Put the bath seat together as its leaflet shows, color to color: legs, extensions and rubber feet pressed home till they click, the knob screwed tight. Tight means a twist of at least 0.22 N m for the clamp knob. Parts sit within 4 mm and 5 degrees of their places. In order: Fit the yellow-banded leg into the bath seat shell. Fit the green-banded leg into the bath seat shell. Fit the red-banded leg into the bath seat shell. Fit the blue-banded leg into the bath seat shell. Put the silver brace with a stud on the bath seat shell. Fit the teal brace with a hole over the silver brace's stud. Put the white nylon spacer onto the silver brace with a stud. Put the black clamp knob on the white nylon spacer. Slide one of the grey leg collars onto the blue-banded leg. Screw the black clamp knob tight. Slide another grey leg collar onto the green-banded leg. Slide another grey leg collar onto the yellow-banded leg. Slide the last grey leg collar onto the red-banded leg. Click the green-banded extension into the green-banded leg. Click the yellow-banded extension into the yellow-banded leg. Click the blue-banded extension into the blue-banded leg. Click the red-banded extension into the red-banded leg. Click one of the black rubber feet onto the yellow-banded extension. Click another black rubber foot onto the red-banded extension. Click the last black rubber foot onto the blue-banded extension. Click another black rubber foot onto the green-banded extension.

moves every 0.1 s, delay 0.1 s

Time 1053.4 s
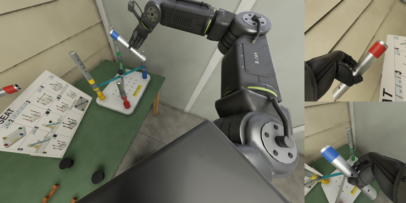C556 R478566383441576472489527596024t513520604i518556605m503556606r490554602l477552592e574534335 L341580311452582530546553428024t513480605i518443605m504443606r489444602l477447592e383561205

hold
hold
hold
hold
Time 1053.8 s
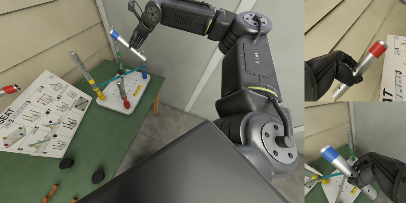C556 R479565382440575473489526596024t513520604i518556605m503556606r490554602l477552592e574534335 L341579310451582530545553428024t513480605i518443605m504443606r489444602l477447592e383561205

Lt500471489i499515495m500509497r501507498
hold
hold
R503495503504499498500
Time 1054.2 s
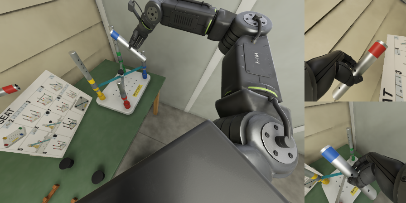C556 R479565382440576473489526596024t513520604i518556605m503556606r490554602l477552592e574534335 L341579310452582530545553428024t513479605i517443605m503443606r490444602l477447592e383561205

R504490507508497495500
R506487512514495492500
R508485516518493489500
R509486518521492488500
